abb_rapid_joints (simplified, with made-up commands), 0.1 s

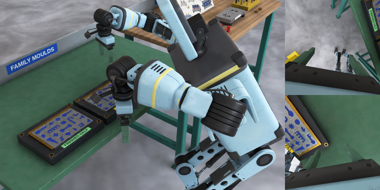R joints 125 65 -73 102 -84 109 10, 488 -389 150, 0 0 -100, 47 -88 0, 80. L joints 7 130 47 104 128 -94 40, 443 316 275, 0 0 -100, 0 -100 0, 110. Torso joints 328. Base. Camera 482 1172 997, -9 -81 -57, -99 11 0
T_ROB_R: MoveAbsJ [125.4,65.5,-73.3,102.2,-84.4,108.7,9.6], v10, fine, tool0;
T_ROB_R: g_MoveTo 79.8;
T_ROB_L: MoveAbsJ [7.4,130.0,47.1,103.6,128.2,-94.3,39.9], v10, fine, tool0;
T_ROB_L: g_MoveTo 110.0;
Set_torso [327.6];
Set_base [0.0,0.0,0.0];

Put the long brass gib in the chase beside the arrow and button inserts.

T_ROB_R: MoveAbsJ [125.7,70.1,-72.1,100.6,-84.7,110.5,9.5], v300, fine, tool0;
Set_base [0.1,-0.2,0.0];
